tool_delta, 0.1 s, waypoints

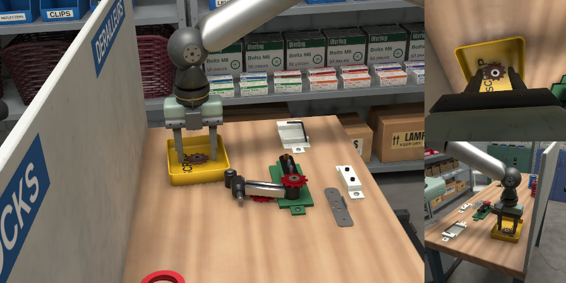R -61 512 944, 0 100 0, 100 0 4, 55. Camera 529, -3 46 89, 100 6 0

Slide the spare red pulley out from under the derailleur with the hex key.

R500500492500500500500
